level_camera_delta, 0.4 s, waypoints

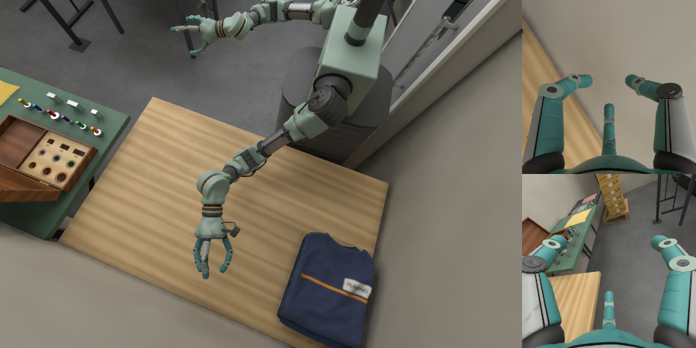R -279 748 863, -94 31 15, 34 75 57, 130, tips 0 -73 147, 63 36 147, -63 37 147. L -115 732 -36, -2 26 -97, -12 -96 -25, 55, tips 0 36 147, 31 -18 146, -31 -18 147. Base. Camera 1822, 4 94 33, 100 -4 0

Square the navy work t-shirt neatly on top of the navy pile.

R500500500500500500500t500500500i500500500m500500500 L566522451515478498488t500493498i493505498m507504498 B500500500
